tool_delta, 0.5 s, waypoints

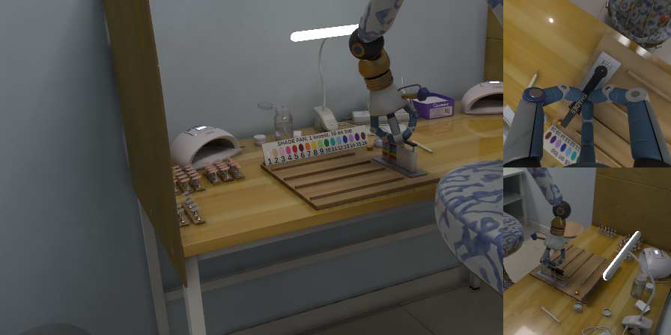R 315 399 1246, 32 94 10, -87 34 -35, 11, tips 0 -16 133, 11 6 132, -9 6 131. Base. Camera 477, -2 33 94, 100 8 0

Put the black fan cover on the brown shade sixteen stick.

R500504510500500500498t500501499i500499500m500499500 B500500500
